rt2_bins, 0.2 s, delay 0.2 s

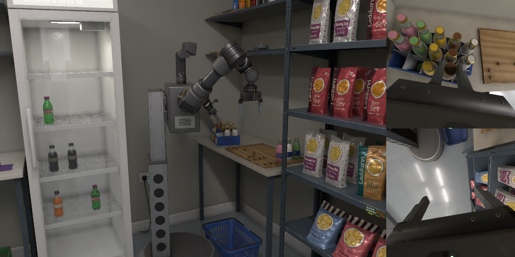R 398 -289 1203, -1 0 -100, 96 28 -1, 110. L 437 682 1010, 62 4 -78, 7 -100 0, 29. Base. Camera -184 -2096 1499, 14 97 -20, 99 -15 -2

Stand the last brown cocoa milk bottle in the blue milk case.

0 128 128 128 128 128 128 0 128 128 114 128 128 128 211 128 128 128
